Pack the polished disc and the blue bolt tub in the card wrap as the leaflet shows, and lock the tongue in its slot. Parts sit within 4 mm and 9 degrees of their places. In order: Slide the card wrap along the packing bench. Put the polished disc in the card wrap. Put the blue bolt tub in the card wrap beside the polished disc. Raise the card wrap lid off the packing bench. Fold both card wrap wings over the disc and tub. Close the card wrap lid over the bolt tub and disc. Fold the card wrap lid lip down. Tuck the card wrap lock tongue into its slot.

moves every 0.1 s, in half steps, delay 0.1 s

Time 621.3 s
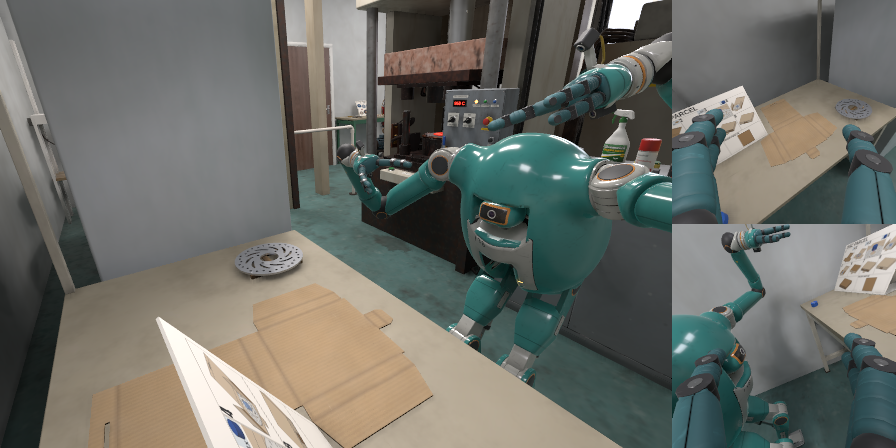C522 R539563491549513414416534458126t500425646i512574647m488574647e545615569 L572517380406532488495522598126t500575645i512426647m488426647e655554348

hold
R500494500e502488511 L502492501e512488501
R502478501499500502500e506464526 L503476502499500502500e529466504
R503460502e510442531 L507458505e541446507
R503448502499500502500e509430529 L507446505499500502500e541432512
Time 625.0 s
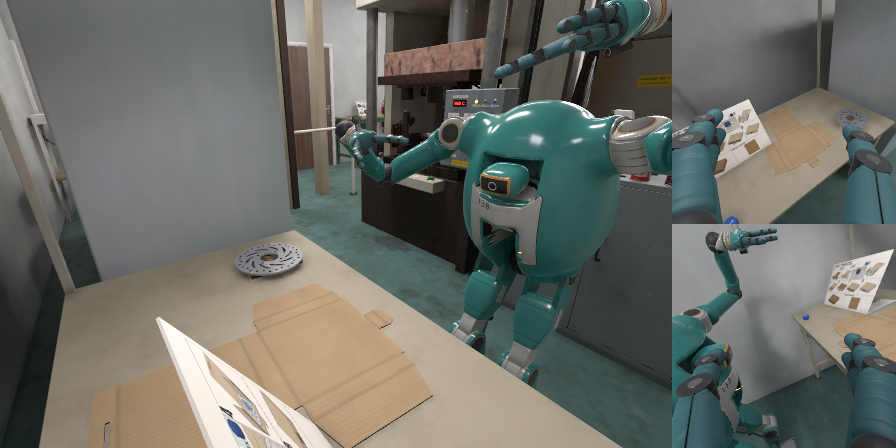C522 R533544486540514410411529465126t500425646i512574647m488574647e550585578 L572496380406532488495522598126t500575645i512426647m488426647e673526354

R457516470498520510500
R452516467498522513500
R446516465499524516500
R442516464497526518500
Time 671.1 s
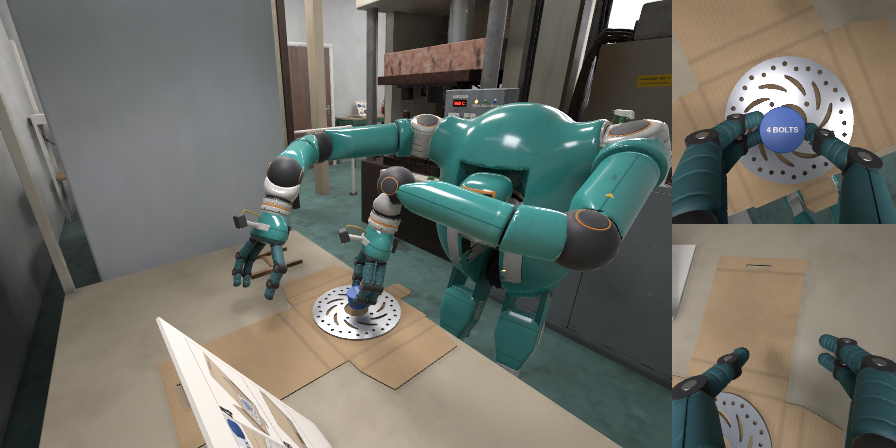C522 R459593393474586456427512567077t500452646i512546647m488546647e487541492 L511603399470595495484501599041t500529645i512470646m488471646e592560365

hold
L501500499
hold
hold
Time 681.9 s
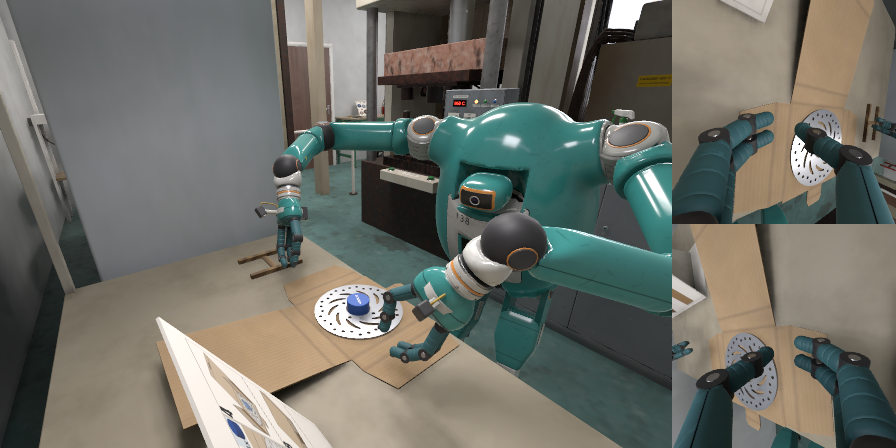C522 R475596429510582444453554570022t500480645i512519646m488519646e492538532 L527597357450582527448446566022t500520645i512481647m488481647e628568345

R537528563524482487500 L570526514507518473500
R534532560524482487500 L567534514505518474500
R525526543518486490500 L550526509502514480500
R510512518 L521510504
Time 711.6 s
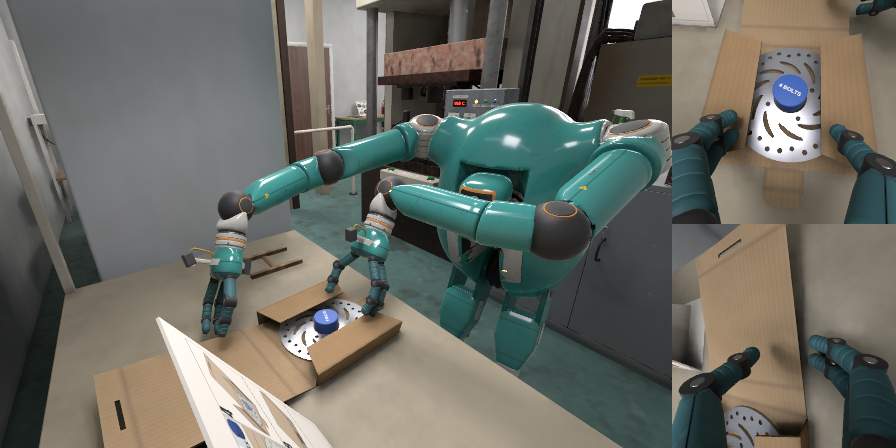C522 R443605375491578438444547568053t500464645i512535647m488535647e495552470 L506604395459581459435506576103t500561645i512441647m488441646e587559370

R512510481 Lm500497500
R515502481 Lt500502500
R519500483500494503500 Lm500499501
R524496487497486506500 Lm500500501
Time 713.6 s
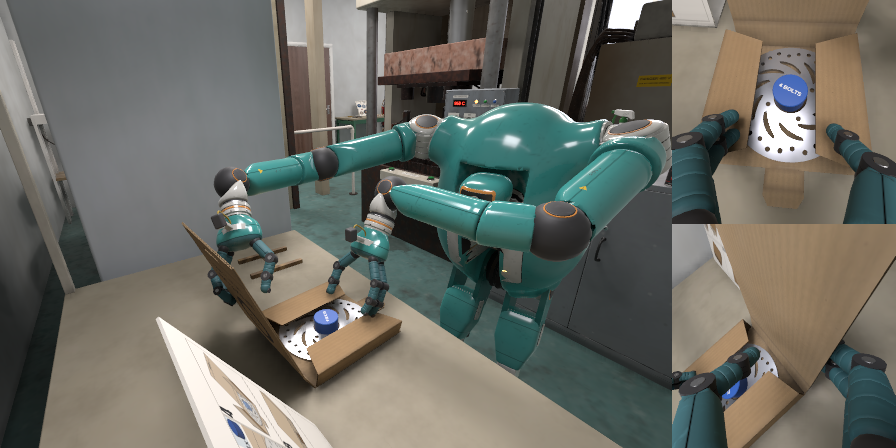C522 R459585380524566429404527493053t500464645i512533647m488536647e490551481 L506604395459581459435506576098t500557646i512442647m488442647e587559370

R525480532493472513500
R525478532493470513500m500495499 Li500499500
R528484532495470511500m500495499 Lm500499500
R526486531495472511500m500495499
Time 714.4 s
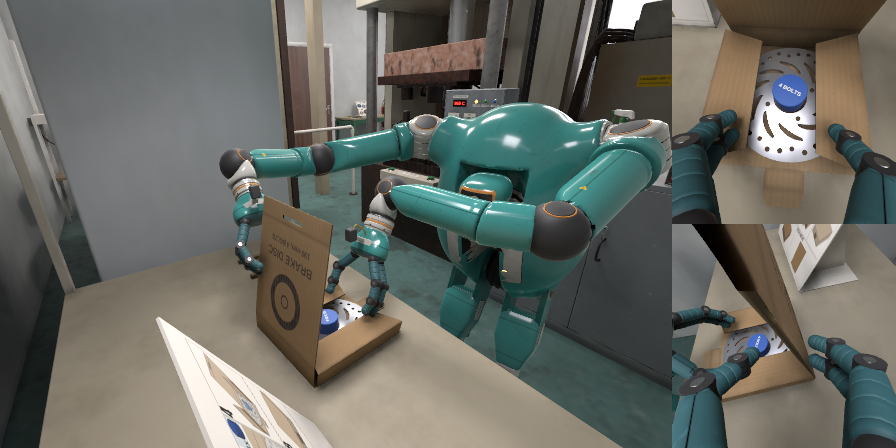C522 R472577395541567439415503447053t500464645i512534647m488535646e488550493 L506604395459581459435506576100t500559646i512441647m488442647e587559370

R530502529500472517500
R529502528500472520500m500493499 L503504500
R529506528500472520500 L510502507
R529510528502474518500 L520502517500502500500e503492494
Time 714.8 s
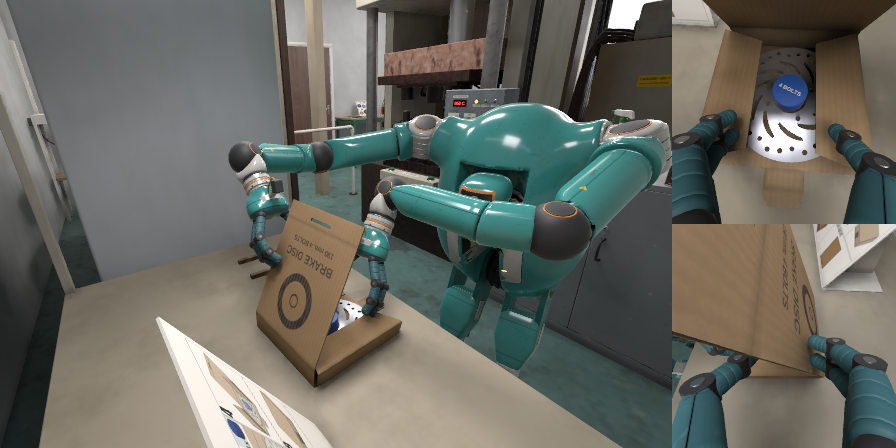C522 R477578400542573446427492432054t500464645i512534647m488536647e487549496 L506604395459581459435505576100t500559646i512441647m488442647e587559370

R526512525505478518500m500493499 L533500526e503484491
R523514522506480520500m500493499 L545496534e500476492
R523522522506482520500 L552496539e496466493
R525526524507484518500 L553494540t500501500m500499500e493460496
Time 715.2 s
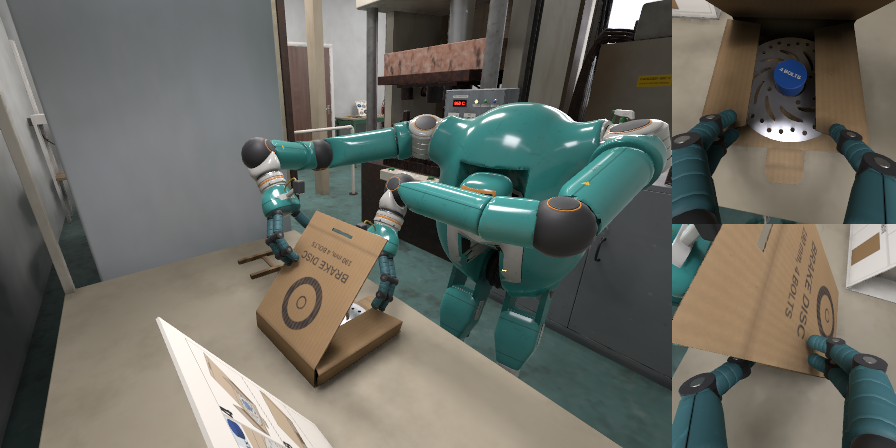C522 R483581406539580455442484420053t500464645i512534647m488534646e487548500 L513603400458581459436505576102t500560646i512440647m488441647e587556369

R525530524509484517500 L549492539e492464500
R522534524509484517500 L545492537503500497500e490464502
R517532517510486510500 L540490542514504491500e497476497
R514526508510490504500 L534486546525508485500
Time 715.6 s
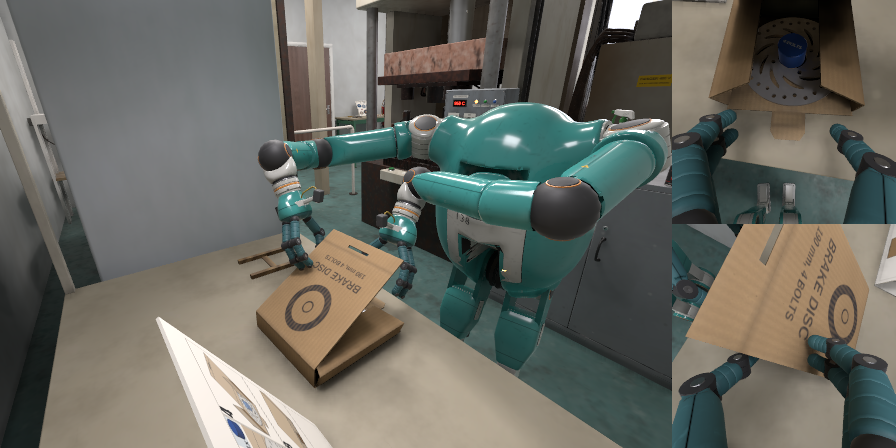C522 R488587411532588464454481413053t500464645i512534647m488534646e487548503 L524602409459582460436505576103t500561646i512440647m488440647e585548368

R514520503507498501500 L525486535529506481500
R513516501504504498500m500496500 L517486517526504481500
R506508500503504497500 L510490507517502488500
Rm500498500
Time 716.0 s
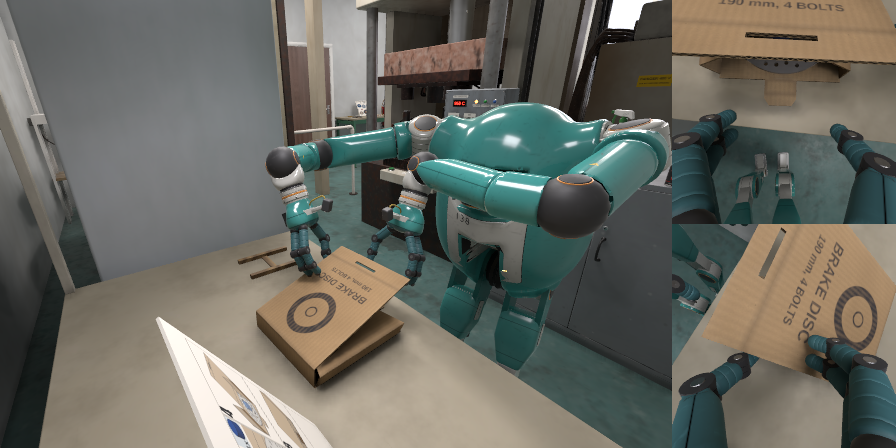C522 R490592412531590470457485411051t500464645i512534647m488532646e487549502 L530599417468592478439498579103t500561646i512440647m488440647e587547366

Rm500499500
Rt500501500
Rm500500501
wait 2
Rt500501500m500501501 L500498497
hold
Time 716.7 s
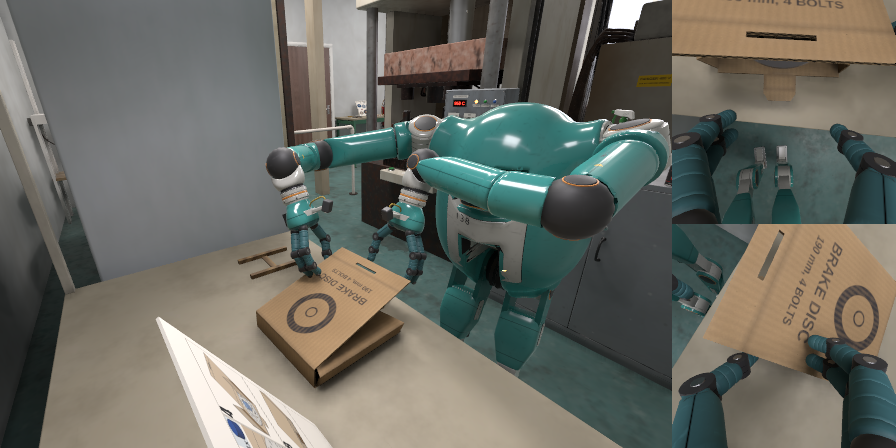C522 R490592413532590470456485411052t500464646i512534647m488532646e487549502 L530598417470593481439497579103t500561646i512440647m488440647e588547365

R501502499t500502500m500502501
hold
Rm500503501
R508506497501506496500 L503500497503494503500t500492500i500508500m500507500
R521512495504516490500m500503501 L504498493511482508500t500488500i500511500m500511500
R531516497505524486500m500503501 L507494490517474511500i500511500m500511500
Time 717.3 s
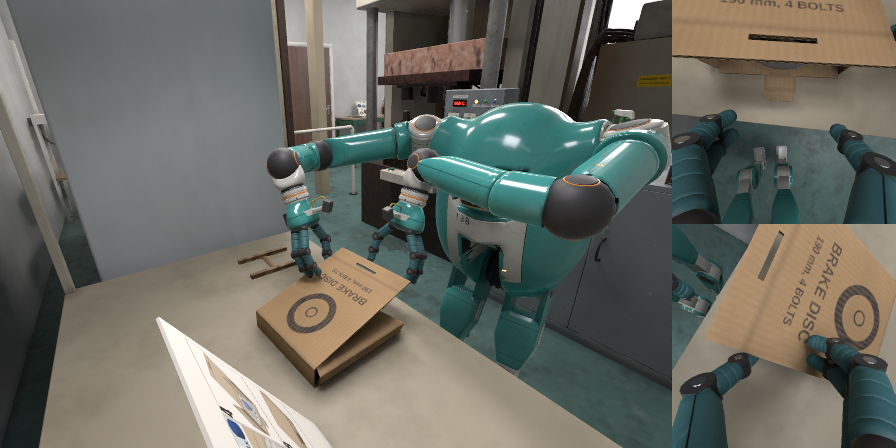C522 R492593412532589469453486413053t500464646i512534647m488534647e487550503 L531598417469593481436494577095t500557646i512444647m488443647e589548364

R534518496507528484500 L507494487519472510500t500494500i500512500m500511500
R534520496507528484500m500498500 L504496487519472510500t500496500i500505500m500510500
R532520498510528484500t500504499i500498500m500496500 L504498487517472511500t500496500i500505500m500504500
R527522501510524484500t500509498i500495499m500491499 L501498487517470511500t500494500i500503500m500504500
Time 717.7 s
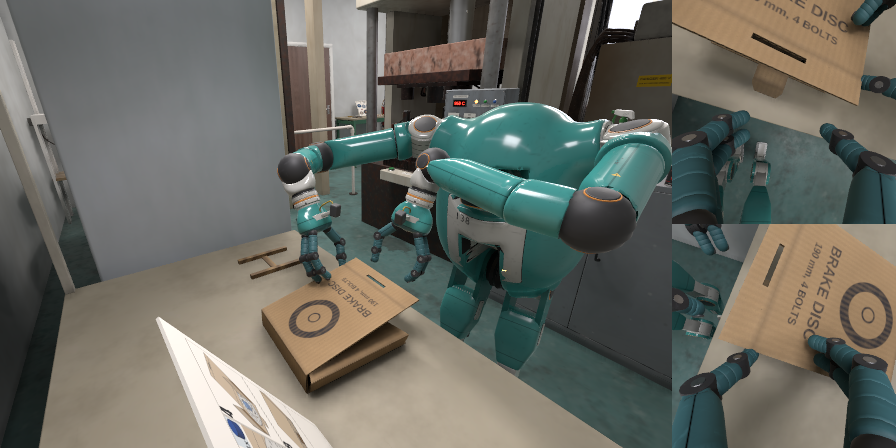C522 R498595412534587465439491421058t500463646i512534647m488542647e487552506 L532597414465593487424481562076t500549646i512456647m488455647e593551360

R517518500t500513497i500491498m500487498 L498498487519470512500t500498500i500506500m500505500
R507524504t500515497i500491499m500485499 L495500487519472512500t500501500i500502500m500502500
R506528506t500512497i500495499m500485499 L493504487517472511500t500500499
R504528504t500509498i500501500m500486500 L491506489519472510500t500489499i500507499m500507499
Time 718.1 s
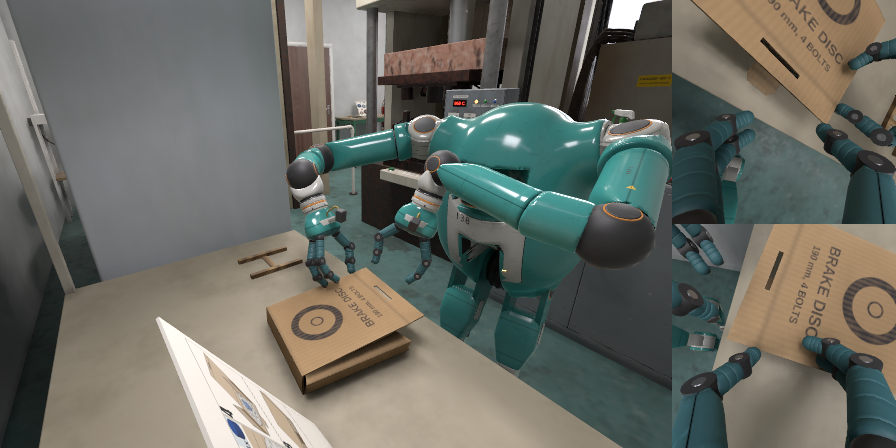C522 R502598412534586463433495426052t500466646i512527645m488544645e488553507 L532597412460591491415466540068t500545646i512460647m488460647e598556357

Rt500506499i500504501m500487501 L490506490519472510500t500498500i500499500m500499500
Rt500504499i500505501m500488501 L489506492517470511500t500499500i500498500m500498500
Rt500503499i500505501m500489502 L489506495517470511500
Rt500502499m500490502 L490506496519472512500t500501500
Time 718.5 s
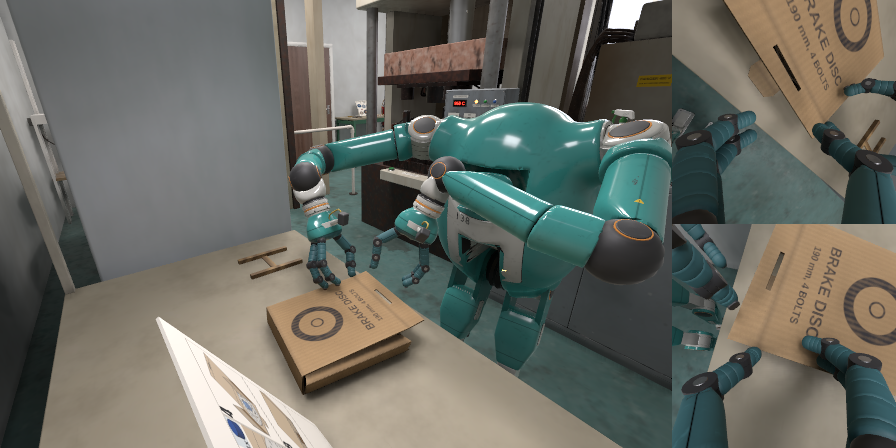C522 R502599412532587462433492426053t500466646i512528646m488544645e488554508 L530598410454589494412456515063t500541646i512461647m488461647e602562356

Rt500501499i500503500m500491502 L489506495519472512500
Rt500497500i500504500m500494501 L489504495517472511500
Rm500493501 L490508496517472511500
Rm500492501 L491508497517470511500
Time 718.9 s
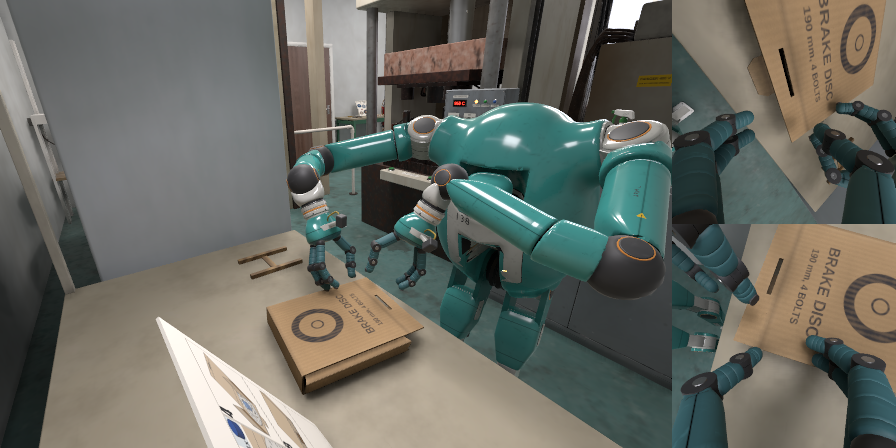C522 R502600412534587463431497427052t500467645i512532646m488539646e488554507 L527599409448585495415448489065t500542646i512459647m488459647e605569357

L491506497517470511500
Rm500491500 L489508497517472511500
Rm500490500 L489508497517472511500
L489508497517472511500
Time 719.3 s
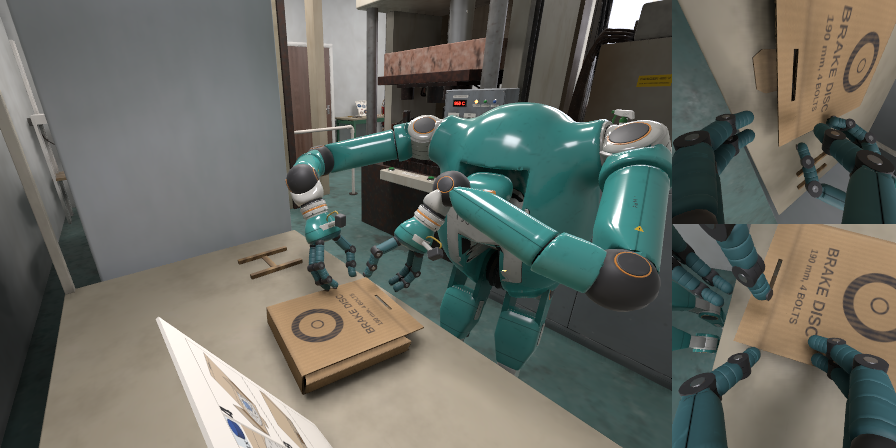C522 R502600412535586464431497428054t500465645i512534646m488538647e488554507 L525601408442582494425445464065t500542646i512459647m488459647e607575359

Rm500489499 L489508497519472512500
Rm500489499 L490508499519470512500
Rm500488499 L490508499517470511500
L493506499513478510500
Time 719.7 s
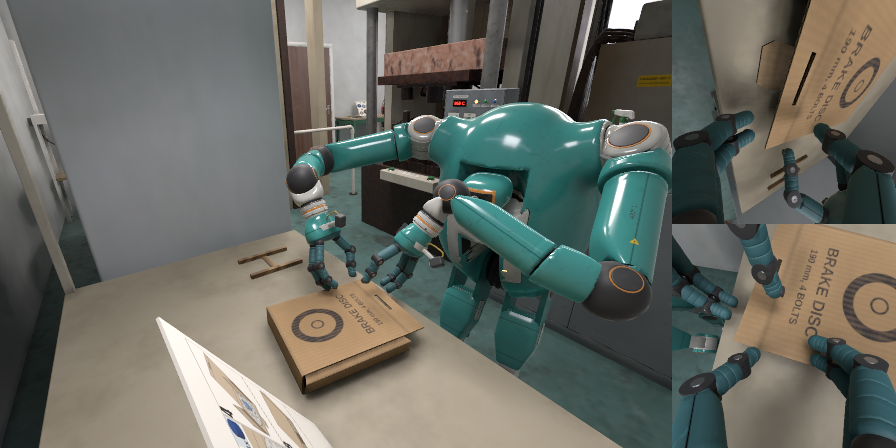C522 R502600412535586464431497428053t500465645i512534646m488536647e488554507 L522602408437577492441446441065t500542646i512459647m488459647e609583363

Rm500490499 L496502499
L499500501501498501500
hold
Rm500494500 L500500500
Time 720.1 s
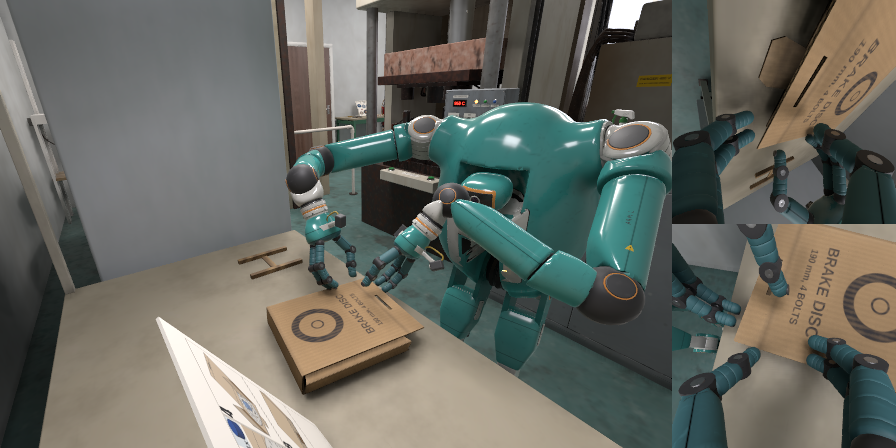C522 R502600412535586464431498428051t500465645i512534646m488532646e488554507 L521603408435575490449447432065t500542646i512459647m488459647e610586365

L503502489499506499500
Rm500495500 L509504470499514499500
L513504457500520500500
Rm500496500 L515504453500524500500
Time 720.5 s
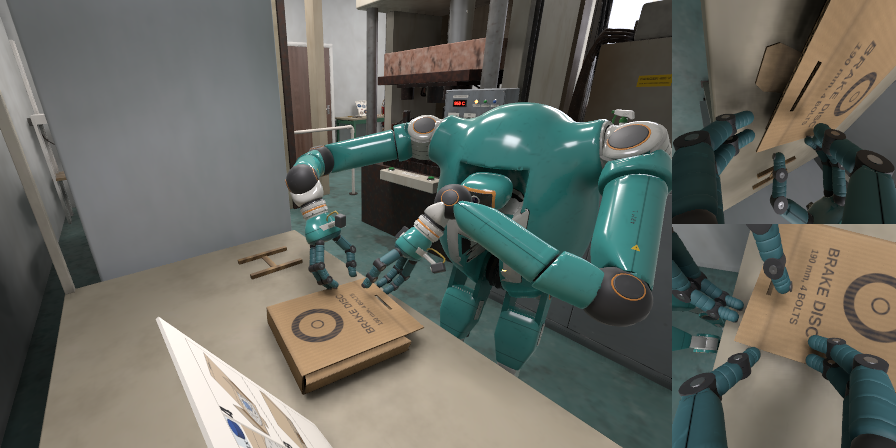C522 R502600412535586464431498428051t500465645i512534646m488532646e488554507 L523604404435575494445447436065t500542646i512459647m488459647e615584360

L505506460500518500500
L489508471500508500500
Rm500497501 L483512481
Rm500498501 L487518490
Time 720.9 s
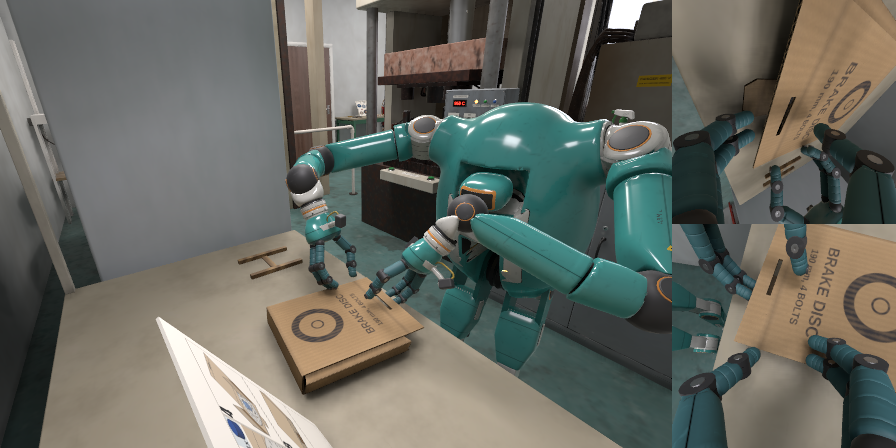C522 R502600412535586464431498428051t500465645i512534646m488532646e488554507 L523605397434575501438447442065t500542646i512459647m488459647e620583356

R501506501 L496524499
R501502501 L503530500
R510500493501506499500m500498500 L503532500
R526500478501516499500m500498500 Li500492503
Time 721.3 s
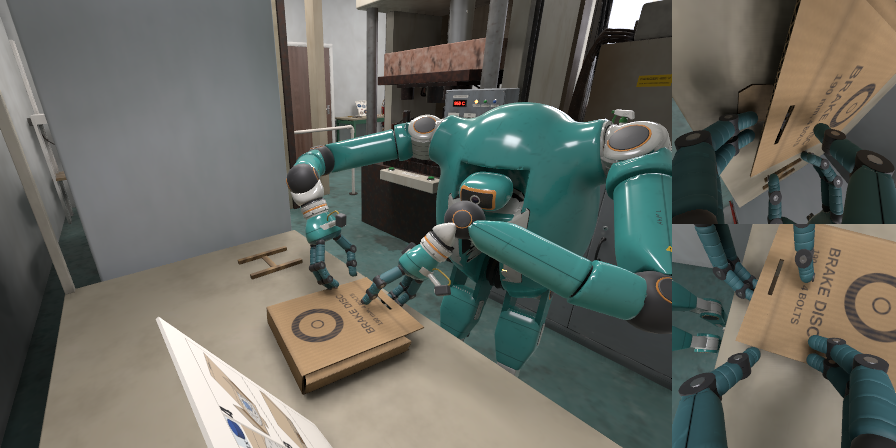C522 R502600412535586464431498428052t500465645i512534646m488533647e488554507 L522607396434575502438447442062t500542646i512466645m488459647e621584357

R539502468501524499500e498496487 L498524493i500487503
R542500465500526500500 Li500484504
R531500474499520499500m500501500 Li500482504
R514500486499510499500 Li500480504
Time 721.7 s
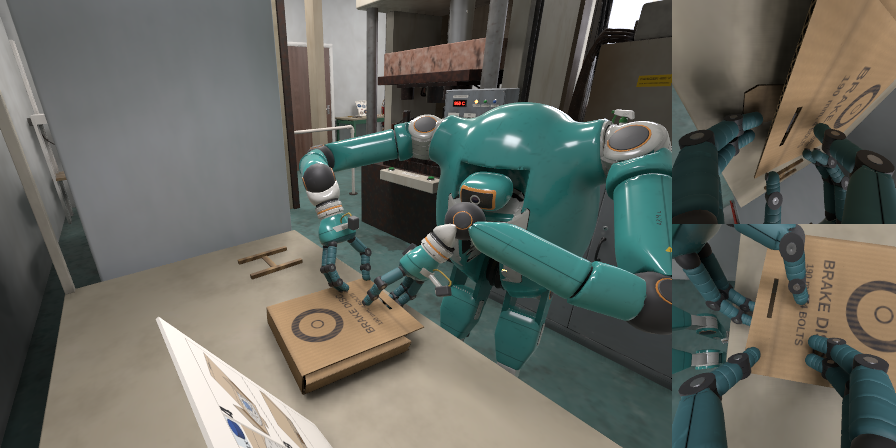C522 R510600407529587460420499440051t500465645i512534646m488532647e488554504 L522608397434575502438448442060t500542646i512469644m488459647e621584357

Rm500502500 Li500478503
Rm500502500 Li500476503
Li500474503
Rm500503500 Li500473502
Li500471502
R493504496 L497528494i500470501
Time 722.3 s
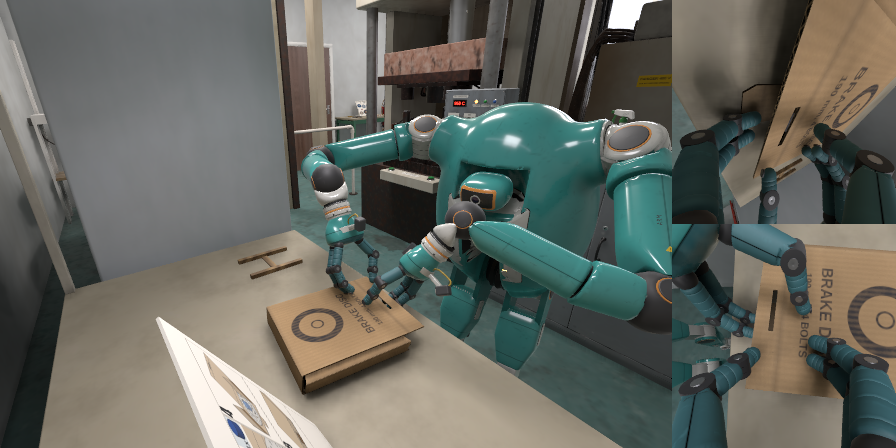C522 R512600405528586458418499443052t500465645i512534646m488533647e488554504 L522607396434575502438448442061t500542646i512467645m488459647e621584357

Rm500502500 Li500468501
Rm500502500 Li500467500
Li500466500
Li500465499
Li500464499
R500504497495502509500 Li500463499
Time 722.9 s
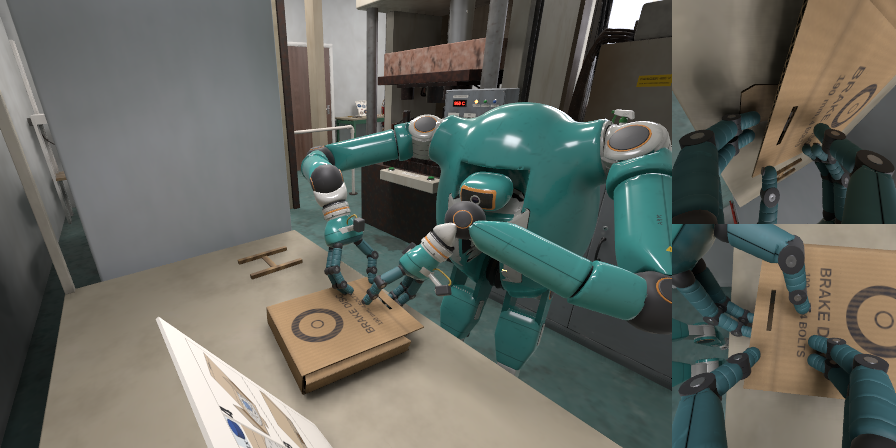C522 R511600405528586458418499443052t500465645i512534646m488534646e488554503 L522607396434575502438447442062t500542646i512466646m488459647e621584357

R503506497489506517500 Li500463498
R506506500485508522500m500502501 Li500462498
R506508500484508523500m500500501
R506510500483506520500m500499500 Li500461497
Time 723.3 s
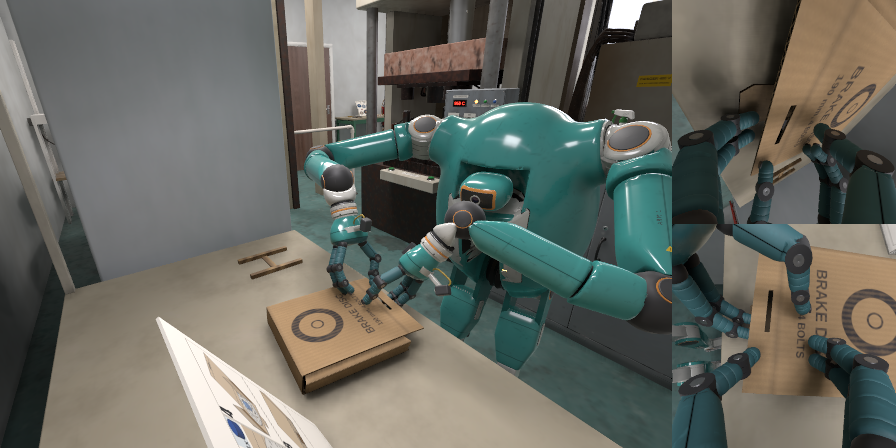C522 R512601405516586451417485447053t500465645i512534646m488536647e488554506 L522607396434575502438447442062t500542646i512465646m488459647e621584357

R503510500485506519500t500499501 Li500461497
R501514501485506519500t500498501 Li500460497
R500516500485506519500 Li500460496
R499518499486506517500t500497502
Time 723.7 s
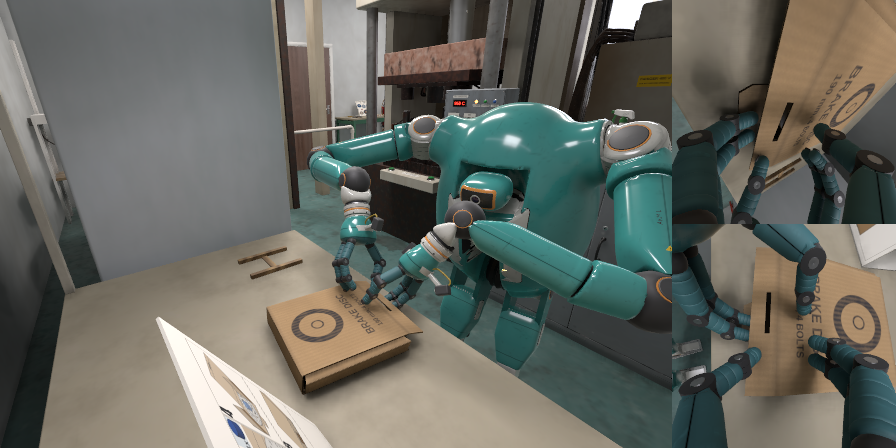C522 R513601406501581441418467453051t500466645i512534646m488535647e489556511 L522607396434575502438447442063t500542646i512464646m488459647e621584357

R497518497488506519500t500496502 Li500459496
R497518497489508520500 Li500459496
R494518497489508520500t500495501 Li500459496
R487518493491508521500 Li500458496
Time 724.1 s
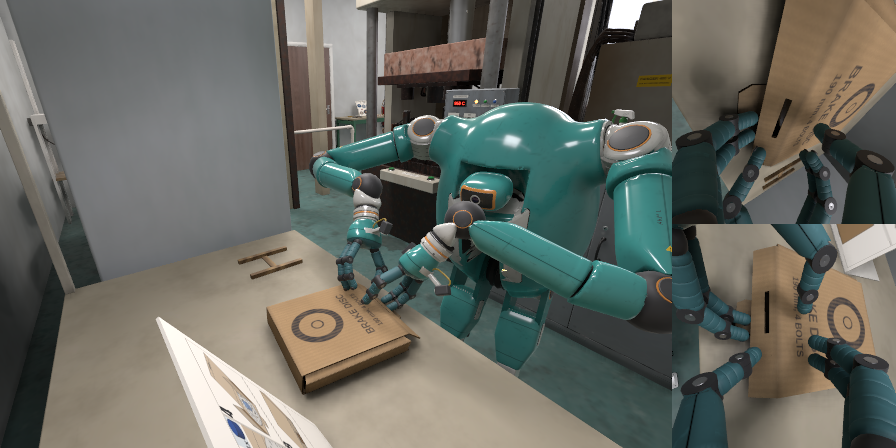C522 R513603406488574434421453461051t500466646i512534646m488535647e490561513 L522607396434575502438447442063t500542646i512464645m488459647e621584357

R480516492492508523500 Li500458495
R474510489495508520500
R473508488496506516500 Li500457495
R471508486
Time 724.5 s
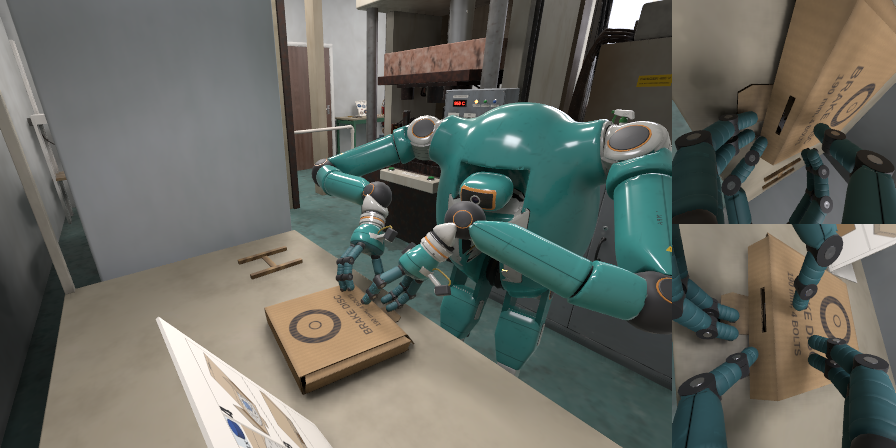C522 R511604405475567430427440468056t500461646i512534646m488535647e492566512 L522607396434575502439446442063t500542646i512463645m488459647e621584357

R469508487t500503500
R471508486501500496500t500505500
R474512489504496487500t500507500
R477514492505494483500t500508500 Li500457494
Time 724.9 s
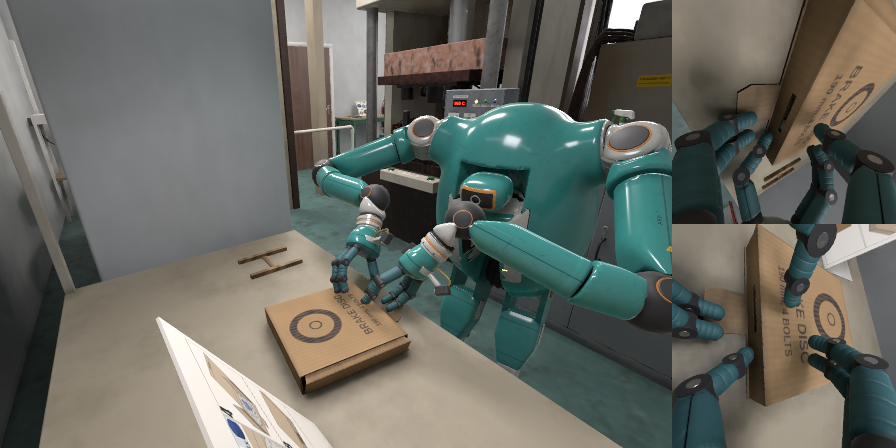C522 R508605403475567430427439468060t500458646i512534646m488535647e491566512 L522607396433575501439446442063t500542646i512463645m488459647e621584357

R480514492507496484500t500510500
R481516493505496486500t500510500
R486518495505496486500t500512499 Li500457494
Rt500513499m500497501
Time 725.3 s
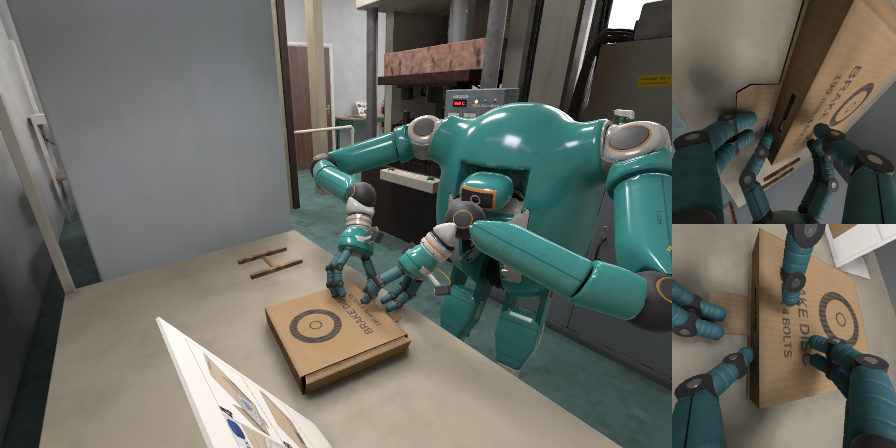C522 R507605403488572432422451462060t500458646i512534646m488537646e490561513 L521607396433574501439446442064t500542646i512462645m488459647e621584357

Rt500514499
Rm500495502
R484518493t500515498m500493502
Rt500515498
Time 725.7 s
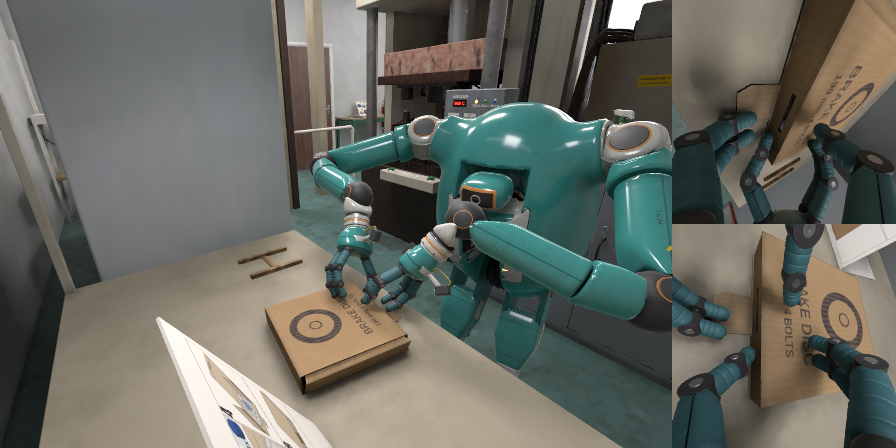C522 R508606403490573432421452461060t500460646i512534646m488539646e490561513 L521607396433574501439446442063t500542646i512463645m488459647e621584357

R486524495t500516497m500492502
R487526496t500517497m500491502
R489528497506500494500t500517497m500490502
R490530499m500488501
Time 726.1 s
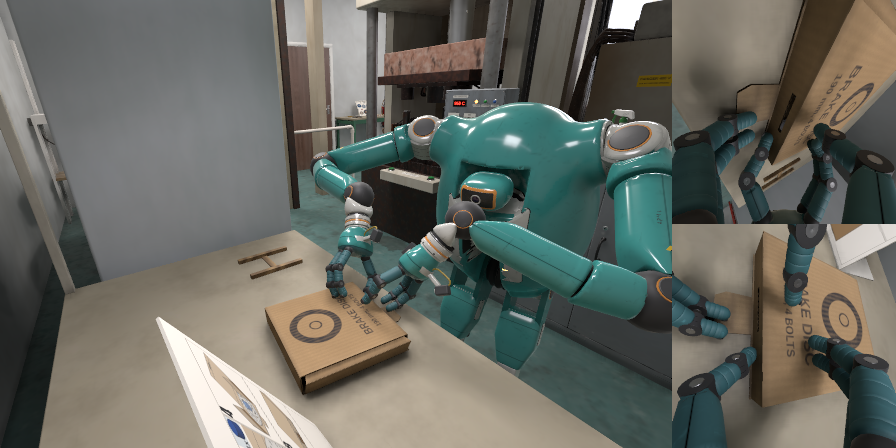C522 R508606403489572431422452461058t500462646i512534646m488540646e490561513 L521607396433574501439446442063t500542646i512463645m488459647e621584357

R490532499t500516497m500486501
R492532500m500484500
R493532502m500481500
R493530502t500513497m500479500
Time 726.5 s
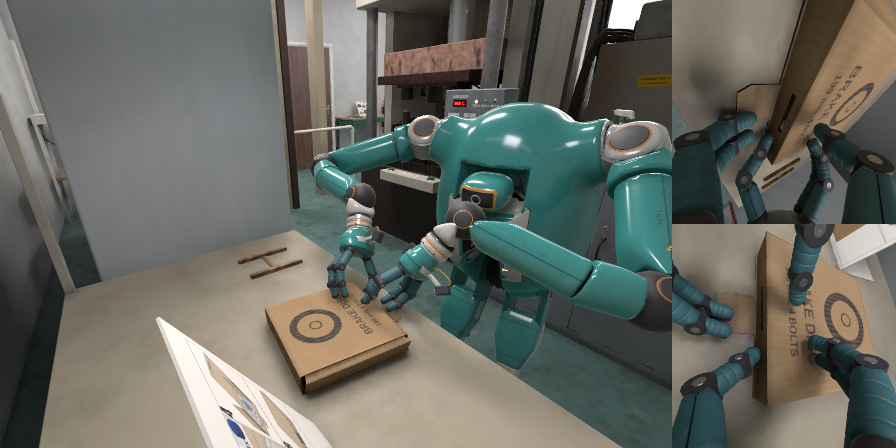C522 R509606404489571431422451462056t500466646i512534646m488543647e490562514 L521607396433574501439446442063t500542646i512463645m488459647e621584357

R492530500t500511497m500476499
Rm500473498 Li500456494
Rt500509497m500471497
Rt500508498m500469496
Rt500507498m500467495 L503530500t500497500i500478501m500503500
R490532499m500466495 L506516500t500488500i500504503m500512500
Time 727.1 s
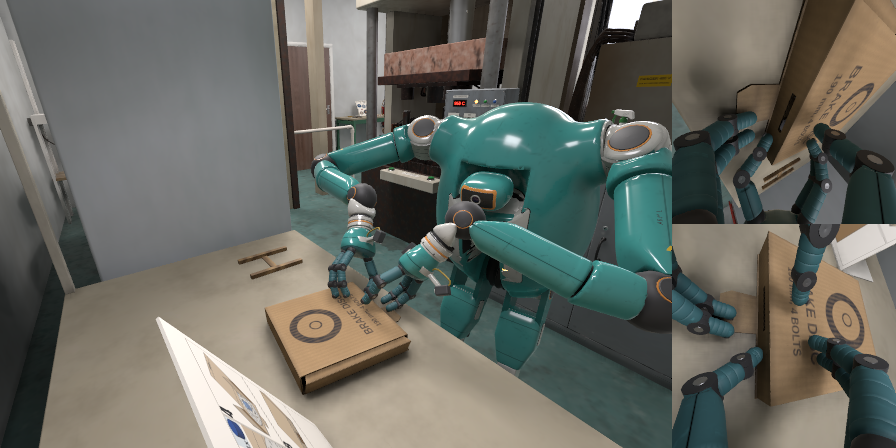C522 R509606404489571431422450462055t500468645i512534646m488545647e491563514 L521607396433574501439446442064t500542646i512463645m488459647e621584357

Rt500507499m500464494 L510498498t500488500i500509502
R493534502t500507499m500463494 L510484496t500488500i500510501m500512500
R493534502m500462493 L510480498t500497499i500502499m500502499
Rt500507499m500461492 L511488500t500489497i500508498m500508498e507490490
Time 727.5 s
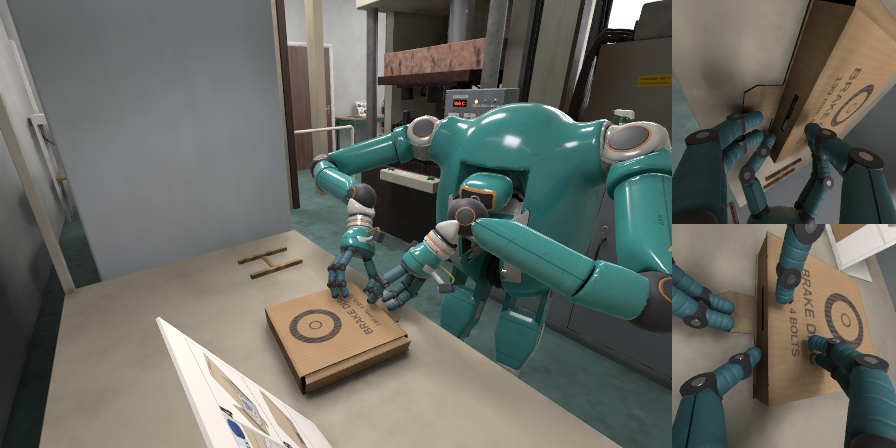C522 R509606404489571430422450462055t500466645i512534646m488543647e490563514 L524605396434575501438447442042t500530646i512471647m488471647e621583356

Rt500507499m500460491 L513496501t500495500i500505500m500505500
Rt500507499m500458490 L513502501i500504501
Rm500457490 L514506503t500499501i500503501m500503501
Rt500507499m500456489 L514508503t500491497i500507498m500507498
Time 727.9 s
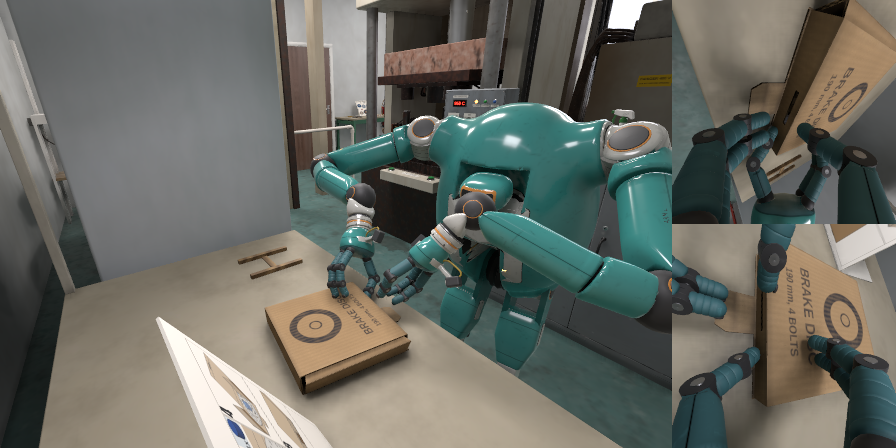C522 R508606404489571430422450462056t500465645i512534646m488542647e490562514 L527603397434575501438447442029t500523645i512477646m488476646e623582354

Rm500456488 L513510504t500499500i500501500m500502500
L513514507
Rt500508500 L513516510
Rm500456487 L506512506
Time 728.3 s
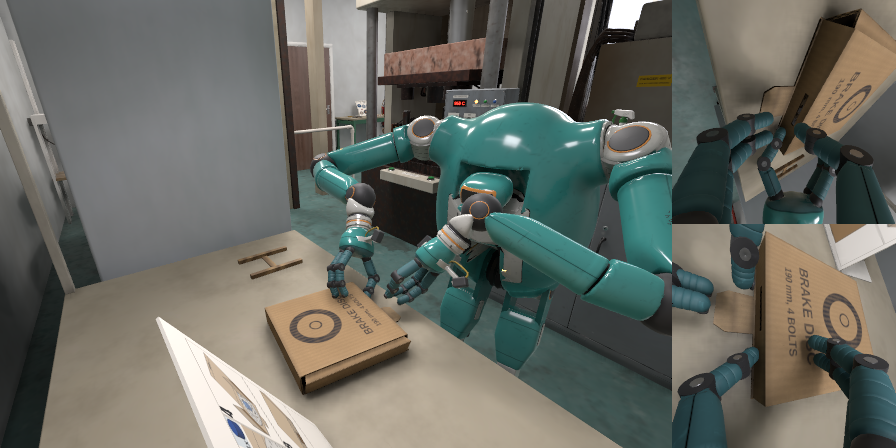C522 R508606403489571430422450462057t500464645i512534646m488541647e490562514 L531605398434575501438447442023t500520645i512480646m488480646e626584354

L500506500
Rm500455486
hold
Rt500509499
hold
L497504497
Rt500510499 L494506497
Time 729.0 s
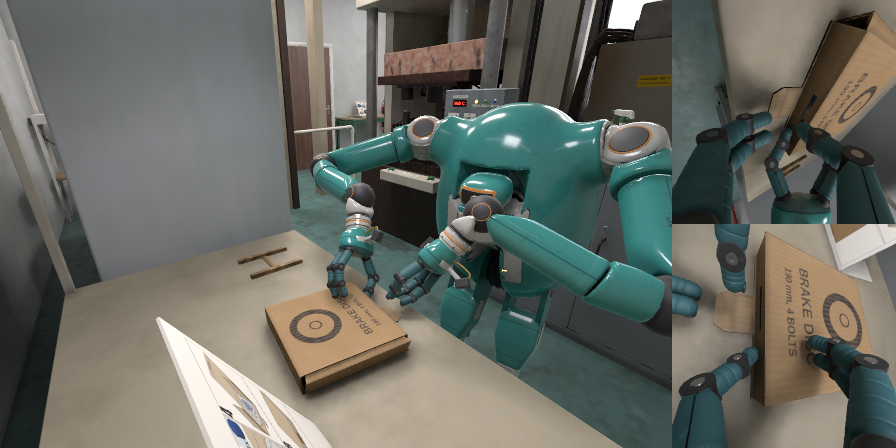C522 R508606403489571431422450461057t500463646i512534646m488541647e490562514 L532606399434575501438447442025t500522645i512479647m488479647e626585355

hold
hold
hold
R497536503 L494516492501504499500
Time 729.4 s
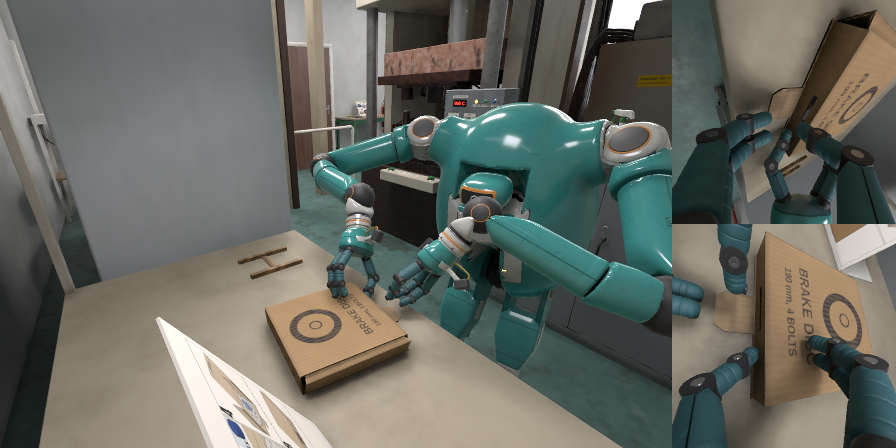C522 R508606403489571431422450461057t500464646i512534646m488541647e490562514 L531606399434575501438447442025t500522645i512479647m488479647e626585355

Rt500511498 L493528485501506499500
L488524486500504500500
L486512489
L484506490
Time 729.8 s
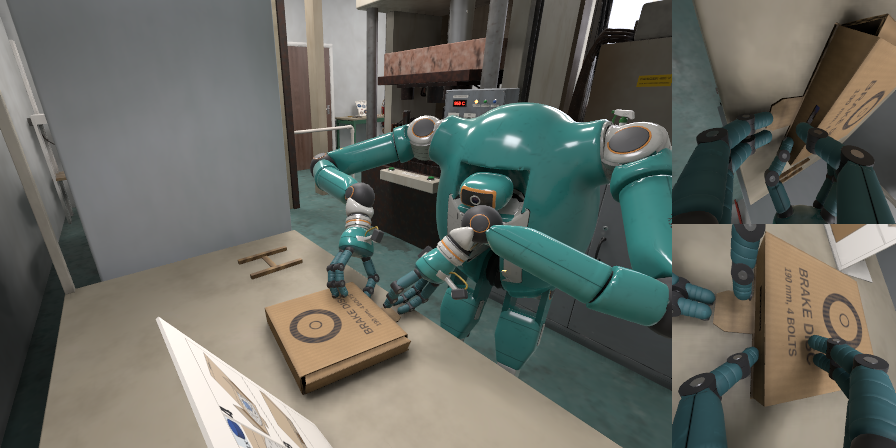C522 R508606403489571431422450461057t500464646i512534646m488541647e490562514 L530610397434575503437447444025t500522645i512481646m488479647e628585355

L483506492
L483508492
Rt500511498
hold
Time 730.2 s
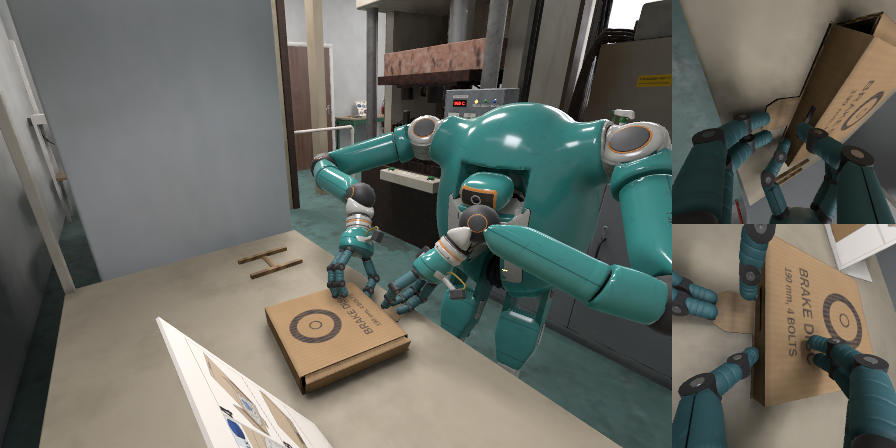C522 R508606403489571431422450461057t500464645i512534646m488541647e490562514 L529609396435576503436448444027t500522645i512477646m488479647e627584355

hold
Rm500455486 L486506495500500503500i500503501
Rt500512499 L484504493
L486498495i500504501
L486492495i500506501
